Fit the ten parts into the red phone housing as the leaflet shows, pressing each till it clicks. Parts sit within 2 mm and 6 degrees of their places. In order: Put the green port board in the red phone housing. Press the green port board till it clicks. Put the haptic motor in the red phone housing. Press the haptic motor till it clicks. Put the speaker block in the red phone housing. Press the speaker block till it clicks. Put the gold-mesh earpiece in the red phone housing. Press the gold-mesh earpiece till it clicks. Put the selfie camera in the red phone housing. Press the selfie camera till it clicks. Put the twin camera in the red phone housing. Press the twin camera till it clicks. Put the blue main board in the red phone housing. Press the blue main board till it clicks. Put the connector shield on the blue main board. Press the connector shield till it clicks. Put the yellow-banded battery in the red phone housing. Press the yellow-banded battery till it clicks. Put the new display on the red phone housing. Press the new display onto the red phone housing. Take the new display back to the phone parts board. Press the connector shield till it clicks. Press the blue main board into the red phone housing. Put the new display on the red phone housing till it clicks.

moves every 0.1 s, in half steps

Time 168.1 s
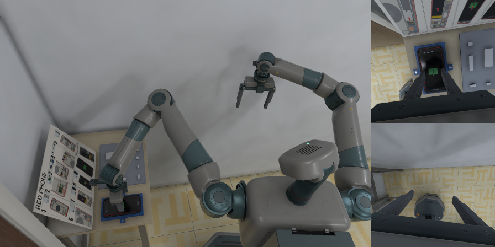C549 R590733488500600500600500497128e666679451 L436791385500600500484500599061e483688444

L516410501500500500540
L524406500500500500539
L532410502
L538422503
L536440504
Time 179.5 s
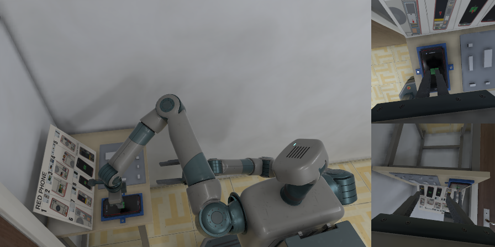C549 R476779416406535507493500400086e614788434 L435791383500600500484500599016e492684433

L527498564500512500500 B501501525
L527498564502512500500e558496518 B501501524
L527498564502512500500e556496516 B500500523
L526496561502512500500e554496516 B500500522
L527496557500512500500e552500515 B500501522
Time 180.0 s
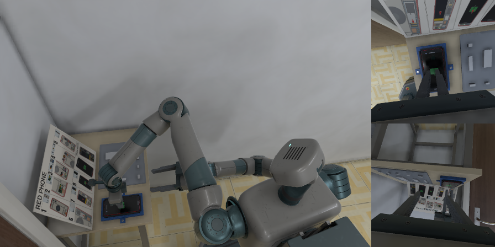C549 R469779406406535498502500400086e604789436 L435791383500600500483500599016e496684428

L525498557500512500500 B501501521
L521500552500510500500 B501500520
L522498550500510500500 B500500519
L522496549500510500500 B500501518
L521496544500508500500 B501501516
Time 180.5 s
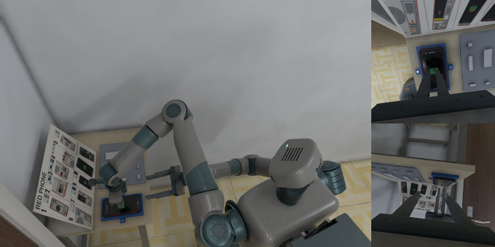C549 R463779397407535491509500400086e596789436 L435791384500600500484500599016e499684425

L517498540500508500500 B501500515
L516500537 B500500514
L517498533502506500500 B500500512
L513496529502506500500 B500501510
L512496524 B500501509
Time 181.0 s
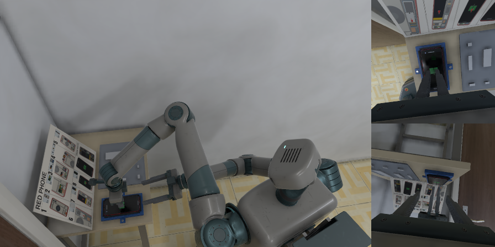C549 R460779391407535487514500401086e591789437 L435791384500600500484500599016e501684422

L509498520500504500500 B500500507
L507498516 B500500505
L508498512500502500500 B500500504
L505498507500502500500
hold
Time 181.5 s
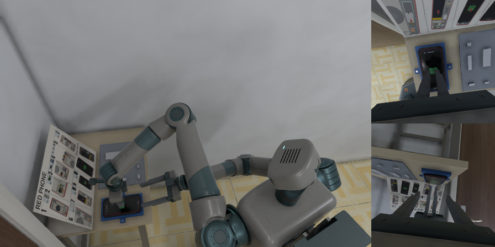C549 R459779388407535485516500401086e589789437 L436791384500600500484500599016e502685422

hold
hold
R500498498 L502510500
R498500498 L502524500
R494504499 L502532500
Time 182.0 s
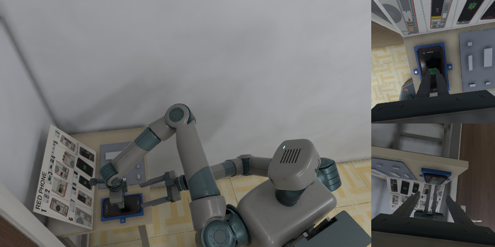C549 R458779388407535485516500401086e589789437 L436793385500600500484500599016e501686422

R490506498 L502528500
R484510497 L502520500
R479512494e489508480 L502510498
R472516495e487512471 L502504498
R468518494e483512469 L502500498500500502484
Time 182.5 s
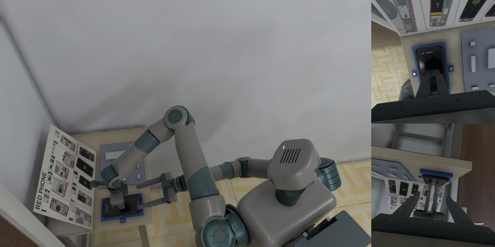C549 R454782388407535485516500401086e587790433 L436797385500600500484500599016e500689422

R463520493e481510468
R461524493e479508468
R459526493e477506468
R459524493
R459524493
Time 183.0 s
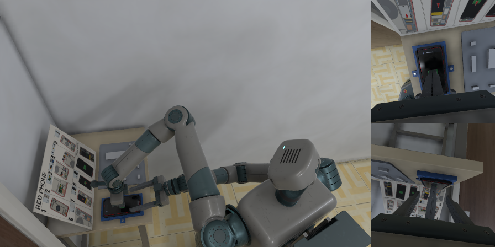C549 R445787386407535485516500401086e582791427 L436797385500600500484500599000e501689422

R459522493
R461524493
R463522493
R468520494 L502496500
R472516495 L502494500
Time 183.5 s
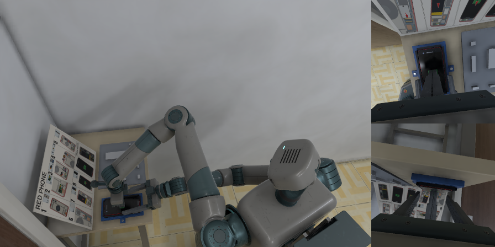C549 R436792385407535485516500401086e577790422 L436797385500600500484500599000e501689422

R478512496 L502490500
R484508497 L502488500
R488504498 L502486500
R494502497
hold
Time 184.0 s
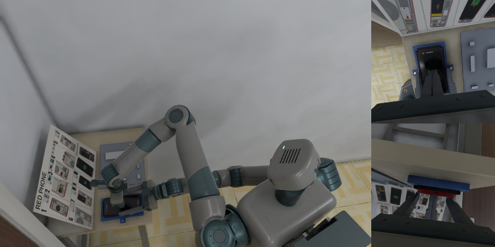C549 R433794384407535485516500401086e574789420 L436795385500600500484500599000e501688422

R500500498
hold
hold
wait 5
R504498501500502500476
hold
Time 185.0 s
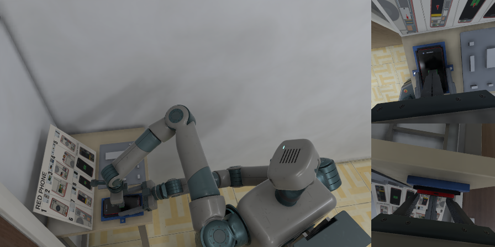C549 R433794384407535485516500401082e574789420 L436795385500600500484500599000e501688422

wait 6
R502498500500500500500
hold
hold
L502494500
hold
L502490500
L502488498
